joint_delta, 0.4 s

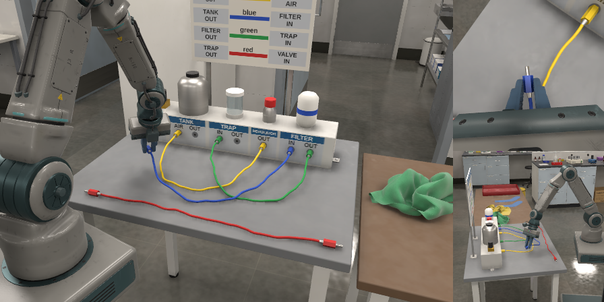R joints -14 26 -2 124 57 22 -96, 512 159 917, 23 35 -91, 82 -57 -1, 16. Torso joints 530. Base. Camera -237 -601 1450, 75 48 -46, 54 -84 1

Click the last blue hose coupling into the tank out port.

R462540436437505468661484 B500500500
